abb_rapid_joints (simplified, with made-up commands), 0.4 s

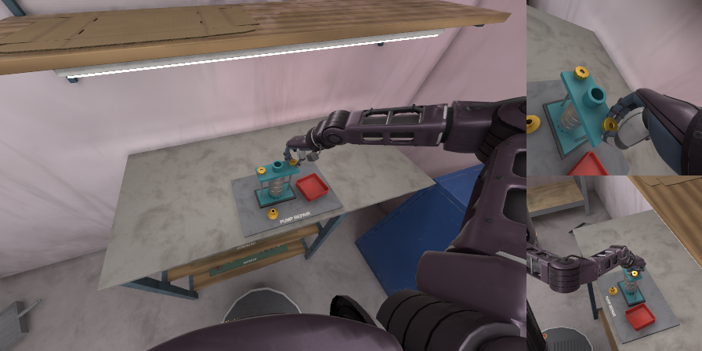R joints 110 53 -127 109 80 -32 23, 511 -159 1092, -1 -1 -100, 79 61 -1, 19, tips 14 23 104, 20 54 105, 5 55 105, -9 34 48, -18 33 44. Torso joints 808. Base. Head -7 52. Camera 126 -11 1523, 62 -7 -78, -12 -99 0
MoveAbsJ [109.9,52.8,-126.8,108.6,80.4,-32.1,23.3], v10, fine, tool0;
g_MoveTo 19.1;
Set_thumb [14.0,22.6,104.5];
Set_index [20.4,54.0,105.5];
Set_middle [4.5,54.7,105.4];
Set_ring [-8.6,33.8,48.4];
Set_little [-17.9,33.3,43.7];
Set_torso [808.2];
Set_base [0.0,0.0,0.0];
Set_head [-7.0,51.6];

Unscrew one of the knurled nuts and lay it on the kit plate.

MoveAbsJ [96.5,54.0,-108.0,95.0,115.5,-45.7,-38.2], v200, fine, tool0;
g_MoveTo 4.3;
Set_thumb [11.6,36.7,100.5];
Set_index [18.3,43.9,102.5];
Set_middle [5.5,46.6,102.3];
Set_ring [-8.5,34.8,47.6];
Set_little [-17.4,33.3,43.6];
Set_torso [803.7];
Set_base [-0.1,-0.1,0.0];
